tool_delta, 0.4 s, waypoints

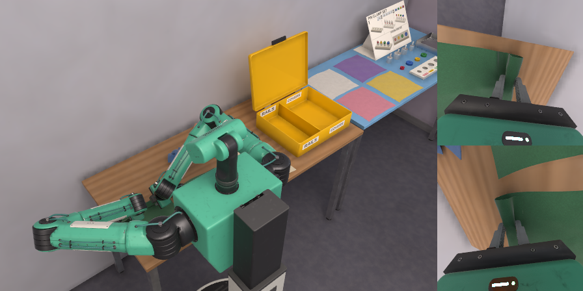R -312 1493 1269, -34 84 42, 51 54 -67, 25. L -418 1493 1188, -32 84 43, -51 -54 67, 24. Base. Camera 1519, -1 67 74, 100 1 0

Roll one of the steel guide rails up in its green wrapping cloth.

R500500500520499500490 L500500502480500499490 B500500500
